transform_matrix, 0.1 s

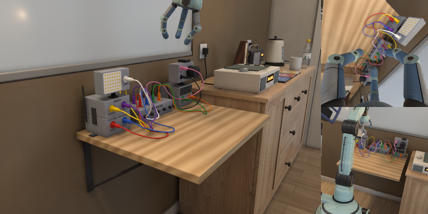R 498 43 332, 31 1 -95, 95 -1 31, 60, tips 0 -38 147, 33 19 147, -33 19 147. Base. Camera 17 776 348, 58 -77 -28, -80 -60 0
matrix: 0.006 0.950 0.312 0.498 1.000 -0.008 0.005 0.043 0.007 0.312 -0.950 0.332; gripper: 0.060; thumb: 0.000 -0.038 0.147; index: 0.033 0.019 0.147; middle: -0.033 0.019 0.147
base: 0.000 0.000 0.000

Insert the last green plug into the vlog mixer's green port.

done
